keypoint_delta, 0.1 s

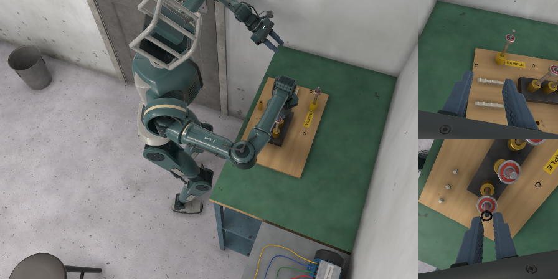R 206 1391 879, 0 100 1, 93 0 38, 14. L 220 1336 1200, 72 59 -37, -47 1 -88, 39. Base. Camera 1601, -5 87 49, 100 6 0

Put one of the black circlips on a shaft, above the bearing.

R500503500504500502496500498
